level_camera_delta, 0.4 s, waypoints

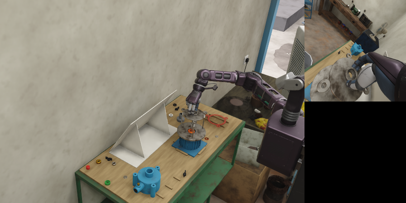R 267 994 1448, 0 100 -2, -55 -2 -83, 35, tips 12 14 104, 20 62 105, 6 61 105, -8 35 47, -18 35 43. Base. Camera 1238, 2 54 84, 100 -5 0

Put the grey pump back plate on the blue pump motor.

R500555500500500500485t501519496i499490498m500492498r500499500l501499501
